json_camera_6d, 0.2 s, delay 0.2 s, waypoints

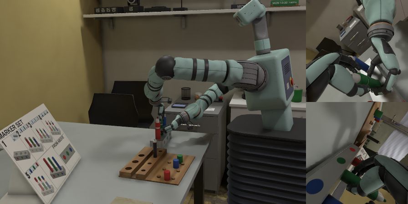R 43 142 1701, -91 32 27, -20 24 -95, 20, tips 12 22 104, 20 54 105, 5 54 106. L 39 91 1691, 3 97 24, -20 24 -95, 38, tips 13 -14 105, 20 -65 105, 5 -65 106. Base. Camera 610, -3 -97 -24
{"right": {"position": [0.043, 0.142, 1.701], "rotation": [0.364, 0.918, 0.155, -0.197, 0.239, -0.951], "gripper": 0.020, "thumb": [0.012, 0.022, 0.104], "index": [0.020, 0.054, 0.105], "middle": [0.005, 0.054, 0.106]}, "left": {"position": [0.039, 0.091, 1.691], "rotation": [0.980, 0.017, -0.197, -0.195, 0.240, -0.951], "gripper": 0.038, "thumb": [0.013, -0.014, 0.105], "index": [0.020, -0.065, 0.105], "middle": [0.005, -0.065, 0.106]}, "base": [0.000, 0.000, 0.000]}

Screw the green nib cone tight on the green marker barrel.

{"right": {"position": [0.043, 0.142, 1.701], "rotation": [0.364, 0.919, 0.154, -0.197, 0.238, -0.951], "gripper": 0.006, "thumb": [0.014, 0.036, 0.101], "index": [0.019, 0.048, 0.103], "middle": [0.005, 0.047, 0.103]}, "left": {"position": [0.039, 0.091, 1.692], "rotation": [0.980, 0.017, -0.197, -0.196, 0.240, -0.951], "gripper": 0.026, "thumb": [0.012, -0.020, 0.105], "index": [0.020, -0.060, 0.105], "middle": [0.006, -0.059, 0.106]}, "base": [0.000, 0.000, 0.000]}
